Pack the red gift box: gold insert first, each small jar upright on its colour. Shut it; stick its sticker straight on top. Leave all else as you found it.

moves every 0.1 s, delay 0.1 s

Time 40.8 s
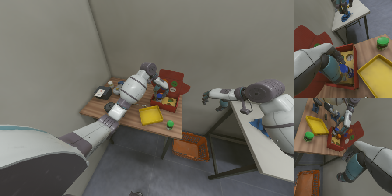C546 R605620349519597516435500576056t522520653i530596655m506597654e650603223 L529641393491600499401491493036t522472653i530418654m506413655e444633319 E522546

hold
L500500500500501500500
hold
L500500500500500500500
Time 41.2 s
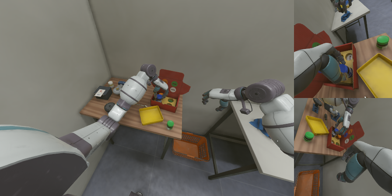C546 R605620349519597516435500576056t522520653i530596655m506597654e650603223 L528642394491600499401491493036t522472653i530418654m505413655e443634318 E522546

L500499500
L500500500
L502506500
L503513500
L502516500e503505493
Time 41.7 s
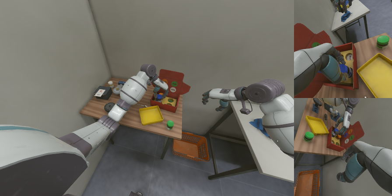C546 R605620349519597516435500576056t522520653i530596655m506597654e650603223 L529643394492600499401492493036t522472653i530418654m505413655e444634318 E522546

L501516500
L500516499
L500516500
L500509500
